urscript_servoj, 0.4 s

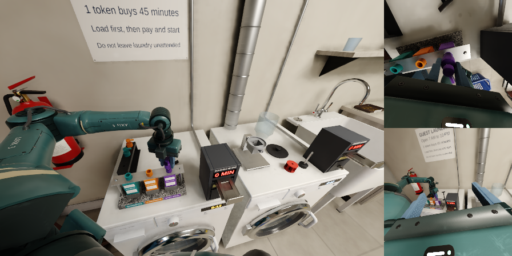R joints 12 55 62 143 -54 74 4, 250 -241 536, 59 80 -7, 81 -59 6, 110. L joints 84 66 -90 122 -95 87 67, 381 271 183, 1 1 -100, 19 -98 -1, 32. Torso joints 499. Base. Head 25 34. Camera 110 37 593, 75 35 -56, 42 -91 0
servoj([0.2016, 0.9658, 1.0892, 2.4872, -0.9512, 1.2979, 0.0689]) # right
rq_move(0) # right
servoj([1.4744, 1.1560, -1.5667, 2.1209, -1.6590, 1.5224, 1.1609]) # left
rq_move(181) # left
set_torso([0.499])
set_base([0.000, 0.000, 0.0000])
set_head([0.4347, 0.6002])

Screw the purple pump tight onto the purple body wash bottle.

servoj([1.4601, 1.1556, -1.5722, 2.1201, -1.6735, 1.5086, 1.1619]) # left
rq_move(211) # left
set_base([0.000, 0.000, 0.0001])
set_head([0.4324, 0.5998])
